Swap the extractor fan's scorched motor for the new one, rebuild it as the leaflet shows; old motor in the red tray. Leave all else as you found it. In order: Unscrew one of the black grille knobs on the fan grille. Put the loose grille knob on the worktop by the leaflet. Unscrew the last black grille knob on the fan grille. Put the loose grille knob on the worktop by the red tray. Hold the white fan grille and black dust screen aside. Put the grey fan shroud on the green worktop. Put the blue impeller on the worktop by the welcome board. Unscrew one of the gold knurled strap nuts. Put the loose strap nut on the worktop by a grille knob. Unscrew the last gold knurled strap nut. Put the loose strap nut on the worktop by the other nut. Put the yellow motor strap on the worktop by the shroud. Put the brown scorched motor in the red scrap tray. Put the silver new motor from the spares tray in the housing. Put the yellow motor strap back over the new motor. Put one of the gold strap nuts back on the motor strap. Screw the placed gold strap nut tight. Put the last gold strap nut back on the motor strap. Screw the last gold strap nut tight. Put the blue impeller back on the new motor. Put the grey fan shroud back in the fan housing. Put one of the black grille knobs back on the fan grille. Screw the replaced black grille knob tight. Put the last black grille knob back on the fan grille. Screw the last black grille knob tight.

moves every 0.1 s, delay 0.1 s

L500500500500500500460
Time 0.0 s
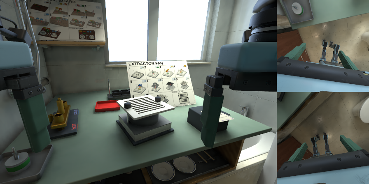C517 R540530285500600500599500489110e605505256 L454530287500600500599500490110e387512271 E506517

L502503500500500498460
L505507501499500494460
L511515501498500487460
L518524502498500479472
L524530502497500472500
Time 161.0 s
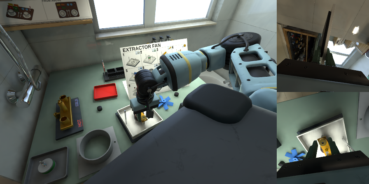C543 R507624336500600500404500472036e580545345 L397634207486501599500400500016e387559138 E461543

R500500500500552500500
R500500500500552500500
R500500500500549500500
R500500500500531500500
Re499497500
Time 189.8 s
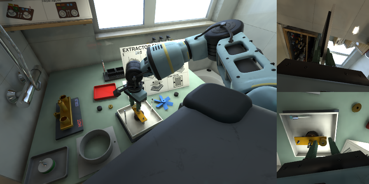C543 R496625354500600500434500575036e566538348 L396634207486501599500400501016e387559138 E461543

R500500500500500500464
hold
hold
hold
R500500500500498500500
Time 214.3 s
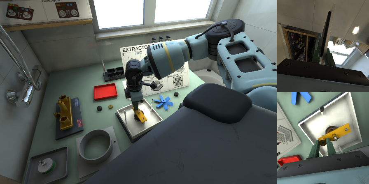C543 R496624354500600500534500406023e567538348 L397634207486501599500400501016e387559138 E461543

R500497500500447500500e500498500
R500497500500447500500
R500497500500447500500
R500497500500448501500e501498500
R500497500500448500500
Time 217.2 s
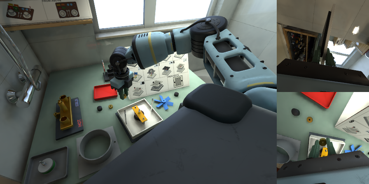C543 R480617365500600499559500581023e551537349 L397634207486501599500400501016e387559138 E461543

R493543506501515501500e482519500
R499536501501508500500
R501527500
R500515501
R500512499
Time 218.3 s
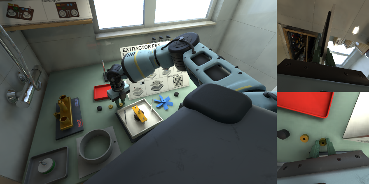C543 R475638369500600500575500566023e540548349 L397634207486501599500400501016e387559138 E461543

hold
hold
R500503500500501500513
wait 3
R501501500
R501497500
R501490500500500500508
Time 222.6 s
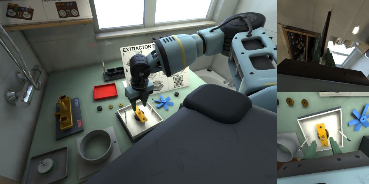C543 R502615345500600500586500551044e574533345 L397634207486501599500400500016e388559138 E461543

R500526500
R501523500
R500514500
R500507500
R500503500
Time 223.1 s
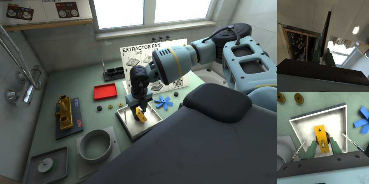C543 R501626345500600500586500551044e572540347 L396634207486501599500400501016e387559138 E461543

hold
R500501500500500500460
R500501500500500500460
R500501500500500500462
R500501500
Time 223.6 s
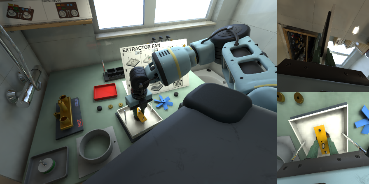C543 R501626345500600500586500551029e572541347 L396634207486501599500400501016e387559138 E461543

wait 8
R500500500
R500495500
R500489500
R500481500
R500476500500501500500
R499472500500505500500
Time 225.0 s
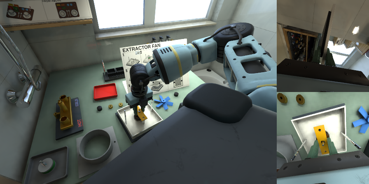C543 R501622345500600500586500551029e573539347 L396634207486501599500400500016e387559138 E461543

R497471500500511500500
R485469500500521500500e490484501
R472469499500529500500e475479503
R460479499500531499500
R451490499500530500500
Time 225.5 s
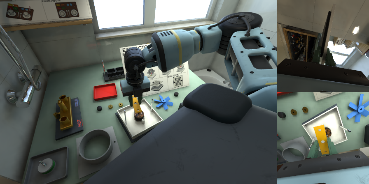C543 R495606345500600500597500524029e570532346 L397634207486501599500400501016e387559138 E461543

R449500499499528500500
R447500499500528501500
R448502499500528501500
R449506499500529500500e448501494
R454517499501532500500e452506493
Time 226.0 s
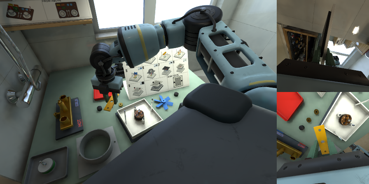C543 R468604344500600499595500470029e542529347 L396634207486501599500400501016e387559138 E461543

R461529499501535500500e458514492
R475542499501535501500e470521494
R488546500501531501500e481523496
R497549500500526500500e487525499
R500546500500521500500e491524499
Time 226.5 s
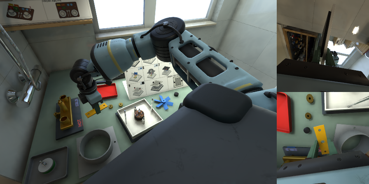C543 R451620344500600500561500421029e522537344 L396634207486500599500400500016e387559138 E461543

R501534501500512501500e495518499
R500522501
R501516500
R501512499
R500506500
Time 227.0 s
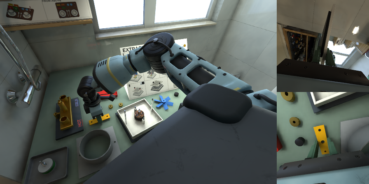C543 R450637344500600499544500410029e519546343 L397634207486501599500400500016e387559138 E461543

R500502500
hold
hold
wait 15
R500502500500500500515
hold
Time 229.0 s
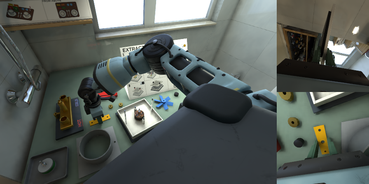C543 R450638344499600500544500410029e519547343 L397634207486501599500400500016e387559138 E461543

hold
R500502501
R500500501500500500521
R500494501
R500484500499502500500
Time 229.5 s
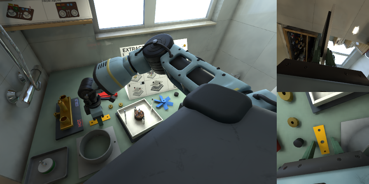C543 R451638344500600500543501410058e519547343 L397634207486501599500400501016e387559138 E461543

R499467500499510502500
R500455500498518504500
R501448500498524506500
R507448500499527507500
R519452501499530508500e538466504
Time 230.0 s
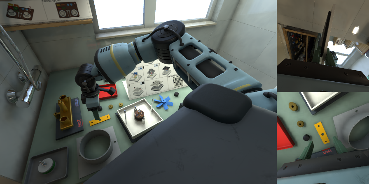C543 R451620344494600499521500402064e526536345 L397634207486500599500400500016e387559138 E461543

R533462501500532508500
R545477502501531507500
R552491502501529506500
R555497502501527506500
R556499501502526506500e564512496
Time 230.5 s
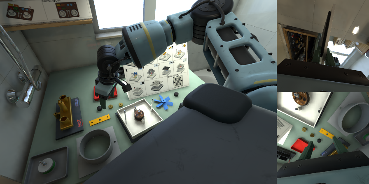C543 R469603345481598508465500406064e552523346 L397634207486501599500400501016e387559138 E461543

R556502501503526505500e562520493
R553507502504527505500e557529491
R541519503505527504500e538527493
R530528503505525503500e519521496
R515524502504517502500e504512500
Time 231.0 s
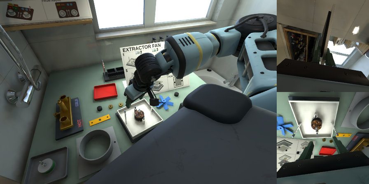C543 R497606345478594524425499434064e583534343 L397634207486501599500400501016e387559138 E461543

R505518501502510501500e498512502
R500509501e498510502
R500502501500502500500e500505501
hold
hold
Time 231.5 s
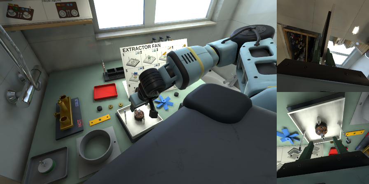C543 R501614346481593532414500449064e584540343 L397634207486501599500400501016e387559138 E461543

hold
hold
hold
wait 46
R500505500
R501512500
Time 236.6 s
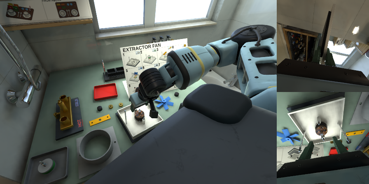C543 R501614346481593532414500449064e584540343 L397634207486501599500400501016e388559138 E461543

R501522500
R500528500
R500529500
R500524500
R500517499
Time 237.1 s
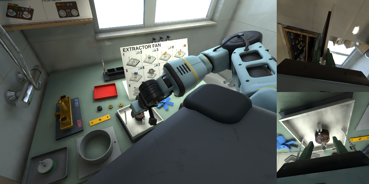C543 R501626346481593532414500449064e581544344 L397634207486501599500400501016e388559137 E461543

R500510500e496502501
R500505500e497499500
R500502500e499499500
hold
hold
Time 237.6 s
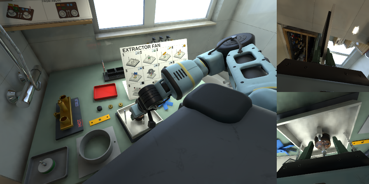C543 R501631346481593532414500449064e579546345 L397634207486501599500400501016e387559138 E461543

hold
R500500500500500500460
R500501500500500500460
R500500500500500500460
R500500500500500500460
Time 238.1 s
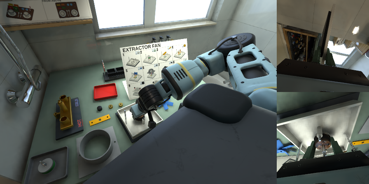C543 R501631346481593532414500449047e579546345 L397634207486501599500400501016e387559138 E461543

R500500500500500500490
R500500500500500500490
R500500500500500500490
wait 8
R500493500
R500485500
R499473501
R497463503500499500500
R489457509500498500500e502480498
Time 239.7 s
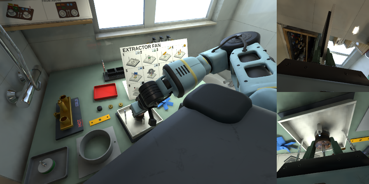C543 R501625346481593532414500449047e581544344 L397634207486501599500400501016e387559138 E461543

R480458517500497500500e491478501
R469470526500497500500e478482506
R462484533500497500500e467489509
R458493536501497500500e462494510
R457496537e459496508
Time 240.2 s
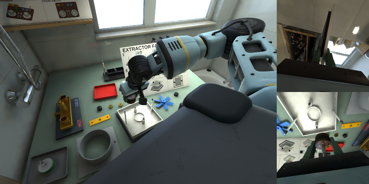C543 R489608357480593530417500445047e574535346 L397634207486501599500400501016e387559138 E461543

R458500536500498501500e459499506
R457499537500497501500
R458501536501497500500
R458501536501498500500
R460508535501498500500
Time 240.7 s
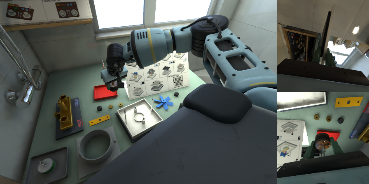C543 R465607376478593529420500441047e551535349 L397634207486501599500400501016e387559138 E461543

R463518532501497501500
R473531524501497501500
R484537515501497500500
R493531507
R498519502
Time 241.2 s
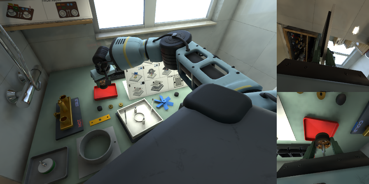C543 R449618391477593528423500437047e530547347 L397634207486501599500400501016e388559138 E461543

R501510501
R501505500500500500500
hold
hold
hold
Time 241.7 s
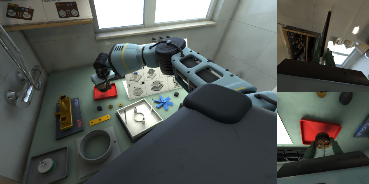C543 R448624391476593529423500436047e528550346 L397634207486501599500400501016e387559138 E461543

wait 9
R500503501
R501509502
R501516501
R500519501
R499516500
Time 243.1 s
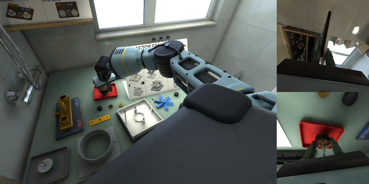C543 R448629392476593528423500436047e528552346 L397634207486501599500400501016e387559138 E461543

R500513499
R501509500e497502498
R501508500e497502499
Re498503499
hold
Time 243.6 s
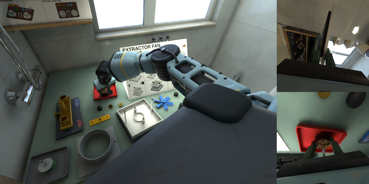C543 R448633393476593529423500436047e525555345 L396634207486500599500400500016e387559138 E461543

hold
hold
hold
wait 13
R501507500500500500517
hold
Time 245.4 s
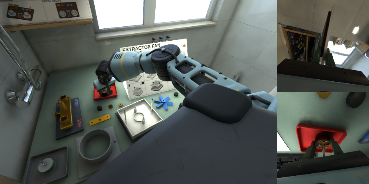C543 R448633393476593529423500436047e525555345 L396634207486501599500400500016e387559138 E461543

hold
R499498500
R500499499
R500494499
R500486500
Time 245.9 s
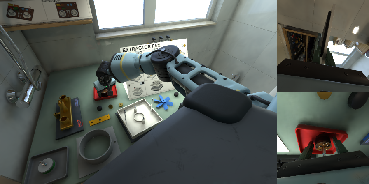C543 R448635392476593529423500436064e525556345 L396634207486500599500400500016e387559138 E461543

R500472500499500499500
R501461499498500498500
R500451497497501498500
R498451491496501497500
R493456479496501497500
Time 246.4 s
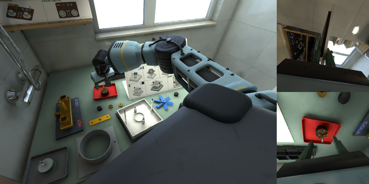C543 R448618392478594527423500437064e528547346 L396634207486500599500400500016e387559138 E461543

R488465467496501496500
R485479456496501496500e489480495
R483491451496501497500
R482498448496501497500
R482499448496501498500
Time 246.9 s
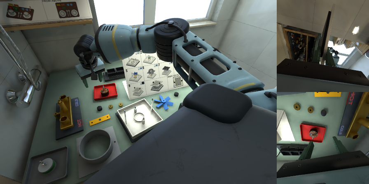C543 R442602373484597521421500438064e524536344 L397634207486501599500400501016e387559138 E461543

R482501448496501498500
R482501448497501497500
R481500448497500497500
R481500448496500498500
R482501448496501498500
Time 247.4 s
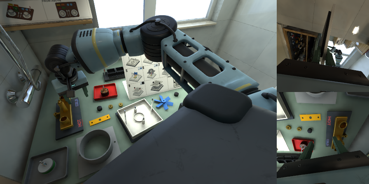C543 R432602345489598515421500439064e514534339 L397634207486501599500400500016e387559138 E461543

R482501448497501497500e473497482
R482500448497501497500e472497480
R481500448496501498500e472499479
R482500448496501498500
R482501449497501498500
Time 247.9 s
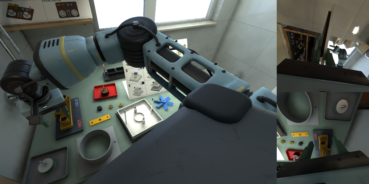C543 R422602317493599509419500441064e499533329 L397634207486501599500400501016e387559138 E461543

R483507450497501497500
R484515453496500497500
R488527464496500498500
R493533478496501498500
R497528490
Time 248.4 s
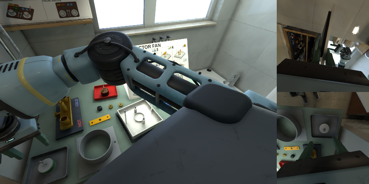C543 R414608292498600503419500442064e486538316 L397634207486501599500400500016e388559138 E461543

R499516497
R500508500499500500500
R500504500
hold
hold
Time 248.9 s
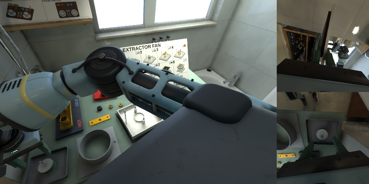C543 R413617289500600500418500442064e483544314 L397634207486501599500400500016e387559138 E461543

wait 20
R501501500
R502504499
R504510498
R504521497
R503530498
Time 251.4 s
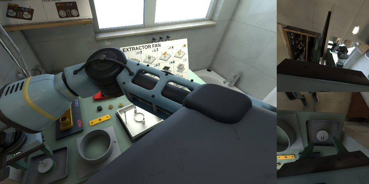C543 R414620289500600500418499442064e484545314 L397634207486501599500400501016e387559138 E461543

R502530499
R500524500
R500517500
R500511500
R500506500
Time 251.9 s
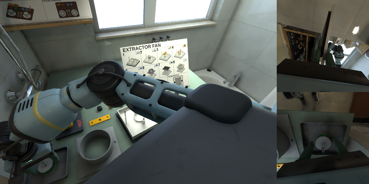C543 R414633288500600500418500442064e483553313 L397634207486501599500400501016e387559138 E461543

hold
R500501500
R500500500500501500460
R500500500500501500460
R500500500500500500460
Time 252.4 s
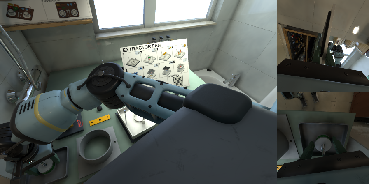C543 R414634288500600500418500443053e483554313 L397634207486501599500400501016e387559138 E461543

R500500500500500500460
R500500500500500500490
R500500500500500500490
R500500500500500500490
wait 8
R500494500
R500485500
R500471500
R500459500
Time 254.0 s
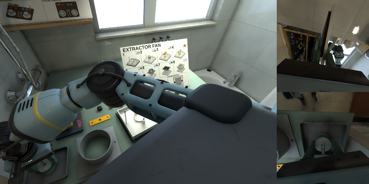C543 R414631288500600500418500443046e483552313 L397634207486501599500400501016e388559138 E461543

R501450501
R504447503500501500500
R513450509
R524457515
R534472523500501499500
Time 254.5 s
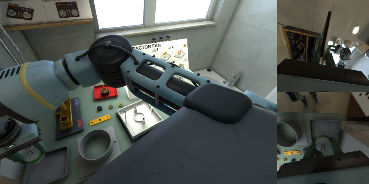C543 R417606290499600500417499444046e488537318 L397634207486500599500400500016e388559138 E461543

R542484527
R546494530e542488532
R547499531500501500500e545490530
R547501531
R547501530
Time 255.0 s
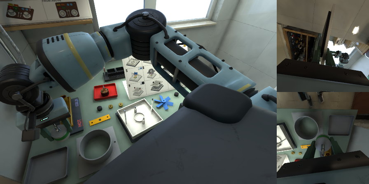C543 R438598304499600500417499445046e508528335 L397634207486500599500400500016e387559138 E461543

R547500530500501499500
R546500530
R546500530
R547500531
R546500530500501499500e552500507
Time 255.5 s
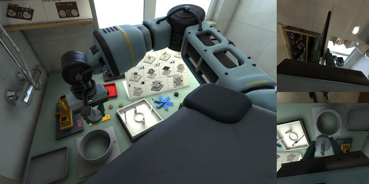C543 R463598320499600500416499446046e535528346 L397634207486501599500400500016e387559138 E461543

R546500530e553501503
R546500530500501500500e553504500
R545502529e552507497
R544511528500501499500e547512496
R540519526e540514494
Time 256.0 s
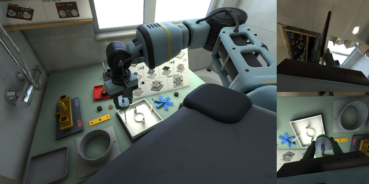C543 R488599337499600500415499447046e563531347 L397634207486501599500400501016e387559138 E461543

R528532518500501499500e525517497
R516536511e513515499
R508531504e503512501
R502517502
R500508500
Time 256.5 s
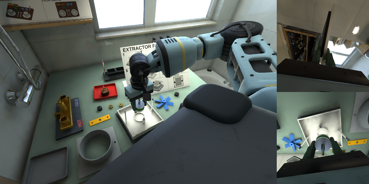C543 R502614345500600500414500448046e576538345 L397634207486501599500400501016e388559137 E461543

hold
R500500500
hold
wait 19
R501505499
R501510498
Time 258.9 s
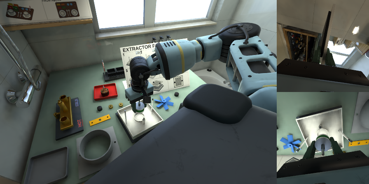C543 R502616345500600500414500448046e575539346 L397634207486501599500400501016e388559138 E461543

R501516498
R500519500
R501520500
R500518500
R500514500
